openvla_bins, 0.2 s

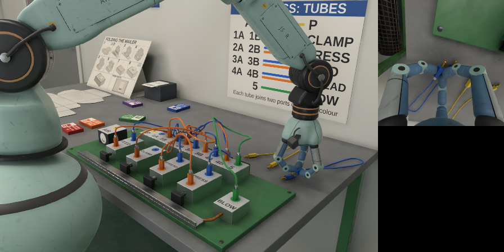R 272 118 824, 0 94 34, -48 -30 83, 10, tips 0 -17 132, 8 7 129, -8 8 130. Base. Camera 406, 0 -94 -34

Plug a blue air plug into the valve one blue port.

120 99 135 128 137 131 11 128 125 129 133 131 130 123 131 131 128 128 128
